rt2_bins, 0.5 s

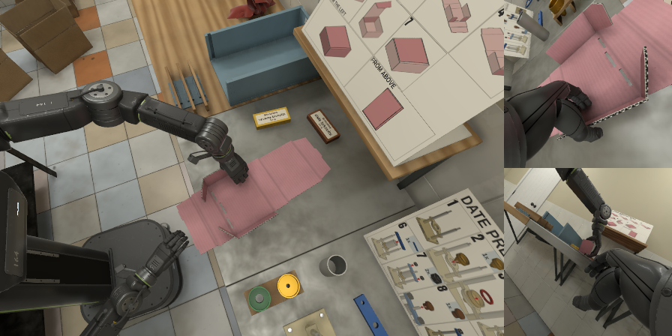R 399 -71 784, 52 47 -72, 65 33 69, 46, tips 12 10 104, 18 68 105, 3 68 105, -10 69 102, -23 71 91. L 621 68 843, -6 31 -95, -44 84 31, 43, tips 12 -11 105, 17 -66 105, 3 -67 106, -11 -67 102, -23 -69 92. Base. Camera 601 -276 1641, 11 39 -92, 95 -31 -2

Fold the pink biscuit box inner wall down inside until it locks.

0 152 140 172 131 128 130 110 128 128 128 128 128 128 128 128 128 128 128 128 128 128 128 128 128 128 128 128 128 73 128 128 128 128 128 128 128 128 128 128 128 128 128 128 128 128 128 128
